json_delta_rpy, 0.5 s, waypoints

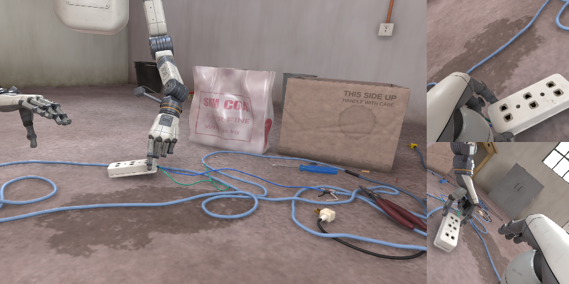R 422 -61 121, 29 53 -80, 28 75 60, 96, tips 15 -12 123, 21 106 124, 4 106 125, -13 107 122, -28 104 102. L 436 197 43, -3 -18 -98, -98 21 -1, 25, tips 16 -23 125, 14 -81 125, 6 -45 63, -10 -43 56, -22 -42 51. Camera 1246 157 329, -93 25 -26, 24 97 7

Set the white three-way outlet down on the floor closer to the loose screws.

{"right": {"position": {"x": -0.3, "y": 0.2, "z": -0.2}, "thumb": {"thumb_x": 0.0, "thumb_y": 0.1, "thumb_z": 0.0}, "ring": {"ring_x": 0.0, "ring_y": -0.1, "ring_z": 0.0}}, "left": {"position": {"x": -0.7, "y": -5.0, "z": -17.1}, "rotation": {"roll": 10.1, "pitch": -1.7, "yaw": 1.9}, "grip": 0.10, "thumb": {"thumb_x": 2.0, "thumb_y": -13.1, "thumb_z": -3.0}, "index": {"index_x": 0.8, "index_y": 12.8, "index_z": -1.3}, "middle": {"middle_x": 0.0, "middle_y": 0.0, "middle_z": -0.1}, "ring": {"ring_x": -0.1, "ring_y": -0.2, "ring_z": -0.1}, "little": {"little_x": 0.5, "little_y": 0.0, "little_z": -0.1}}}
